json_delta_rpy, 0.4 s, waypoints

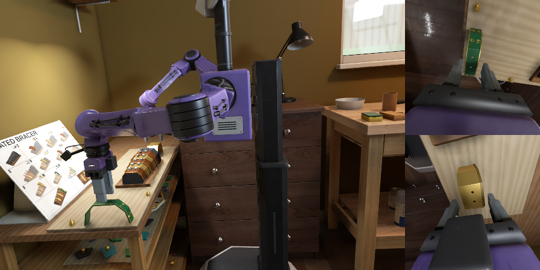R 462 -252 99, 0 0 -100, 100 8 0, 70. L 407 402 100, 0 0 -100, 7 -100 0, 43. Base. Camera -12 1118 444, 15 -96 -24, -99 -13 -8

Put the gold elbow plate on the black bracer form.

{"right": {"position": {"x": 0.4, "y": 1.2, "z": -22.5}, "rotation": {"roll": -0.1, "pitch": -0.1, "yaw": 0.0}}, "left": {"position": {"x": -0.1, "y": 0.0, "z": 0.1}}}
